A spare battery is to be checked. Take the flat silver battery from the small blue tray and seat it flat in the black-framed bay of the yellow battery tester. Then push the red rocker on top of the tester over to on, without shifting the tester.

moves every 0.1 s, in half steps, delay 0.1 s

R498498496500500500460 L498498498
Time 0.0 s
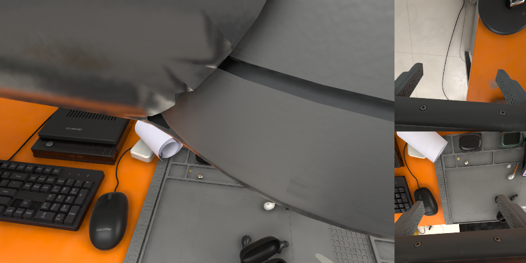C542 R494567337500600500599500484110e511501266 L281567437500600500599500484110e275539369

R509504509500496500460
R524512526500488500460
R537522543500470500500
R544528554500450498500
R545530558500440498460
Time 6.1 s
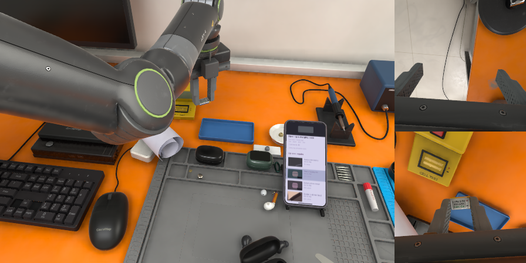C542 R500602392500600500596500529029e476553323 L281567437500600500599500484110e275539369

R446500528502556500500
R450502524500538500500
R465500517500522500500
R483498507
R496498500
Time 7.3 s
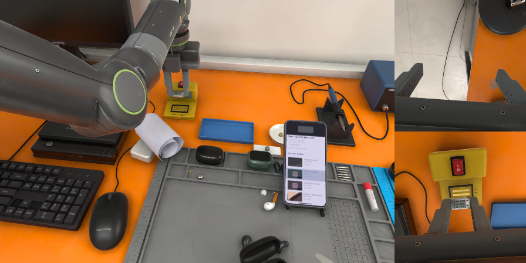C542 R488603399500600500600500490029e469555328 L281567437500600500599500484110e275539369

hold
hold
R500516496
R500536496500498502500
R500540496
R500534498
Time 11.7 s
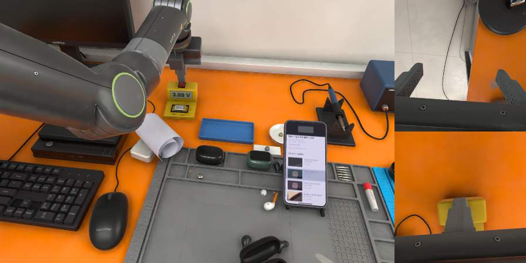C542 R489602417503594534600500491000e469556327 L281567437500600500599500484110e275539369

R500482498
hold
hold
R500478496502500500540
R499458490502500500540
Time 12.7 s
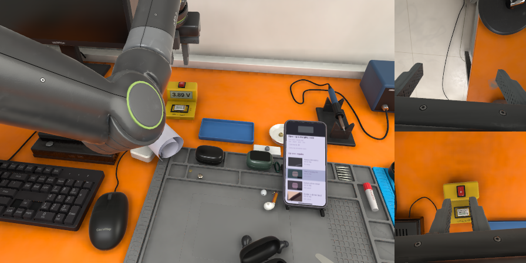C542 R488581405504594534600499491047e478555318 L281567437500600500599500484110e275539369

R496468470500500500540
R497484484500500502540
R498494494500500502540
R500498498500500500526
hold
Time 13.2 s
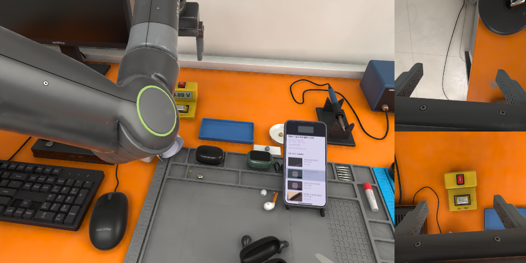C542 R488579402503594534600500491109e480554315 L281567437500600500599500484110e275539369

hold
hold
hold
hold
hold
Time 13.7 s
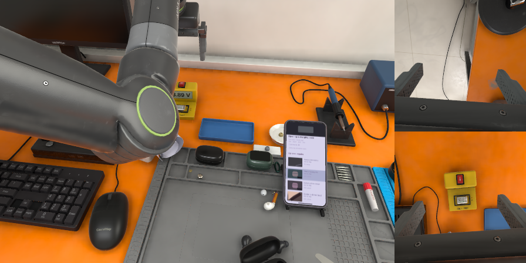C542 R488579402503594534600500491109e480554315 L281567437500600500599500484110e275539369

hold
hold
hold
hold
hold
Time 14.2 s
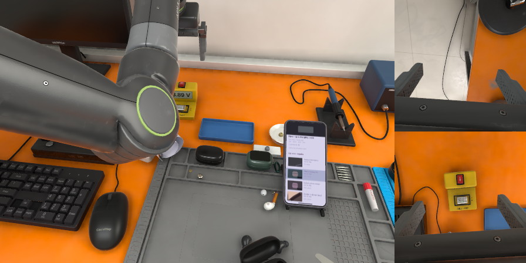C542 R488579402503594534600500491109e480554315 L281567437500600500599500484110e275539369

done
